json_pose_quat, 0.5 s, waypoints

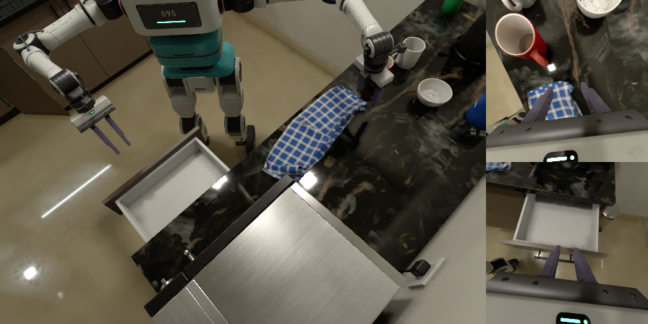R 533 -174 1027, 35 36 -86, 71 -71 0, 34. L 306 689 980, -7 15 -99, 86 52 1, 71. Camera 1028 339 1900, -44 -9 -89, -4 100 -9
{"right": {"position": [0.533, -0.174, 1.027], "rotation": [0.101, -0.892, -0.369, -0.240], "gripper": 0.034}, "left": {"position": [0.306, 0.689, 0.980], "rotation": [0.069, -0.489, -0.868, -0.047], "gripper": 0.071}}

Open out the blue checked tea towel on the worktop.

{"right": {"position": [0.533, -0.175, 1.027]}, "left": {"position": [0.322, 0.702, 0.982], "rotation": [0.061, -0.645, -0.760, -0.056], "gripper": 0.054}}
